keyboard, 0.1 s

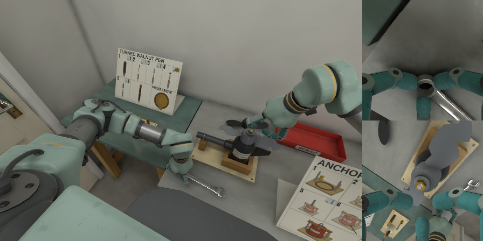R 260 423 349, -17 94 29, -41 20 -89, 28, tips 0 -22 133, 20 11 132, -19 11 132. L -1 695 304, 0 100 0, 65 0 76, 21, tips 0 23 131, 15 -6 133, -14 -7 130. Base. Head 25 48. Camera 698, 0 75 67, 100 0 0

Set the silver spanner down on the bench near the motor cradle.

R> a1 f1 w1 k2 e7 j1 x1 L> x15 thumb 0 4 3 index 2 -3 2 middle -3 -4 4
